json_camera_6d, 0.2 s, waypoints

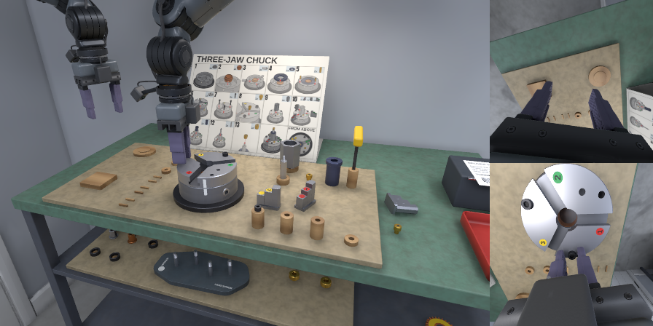R -139 -17 696, 2 90 43, -16 42 -89, 21. L -363 -137 823, 2 90 43, 69 -33 65, 62. Base. Camera 382, -2 -90 -43
{"right": {"position": [-0.139, -0.017, 0.696], "rotation": [0.986, 0.052, -0.157, -0.164, 0.424, -0.891], "gripper": 0.021}, "left": {"position": [-0.363, -0.137, 0.823], "rotation": [-0.726, -0.282, 0.627, 0.687, -0.327, 0.649], "gripper": 0.062}, "base": [0.000, 0.000, 0.000]}

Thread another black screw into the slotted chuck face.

{"right": {"position": [-0.139, -0.017, 0.696], "rotation": [0.986, 0.054, -0.161, -0.168, 0.424, -0.890], "gripper": 0.001}, "left": {"position": [-0.363, -0.137, 0.823], "rotation": [-0.726, -0.282, 0.627, 0.687, -0.327, 0.649], "gripper": 0.062}, "base": [0.000, 0.000, 0.000]}
